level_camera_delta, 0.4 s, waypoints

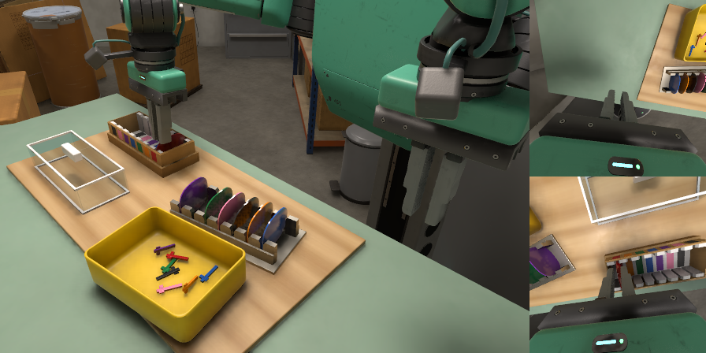R -183 328 625, -4 100 -7, -69 2 72, 12. L 154 230 296, 1 100 0, -73 1 68, 12. Camera 1267, 0 56 83, 100 0 0

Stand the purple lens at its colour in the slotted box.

R521478464502492499500 L500500500
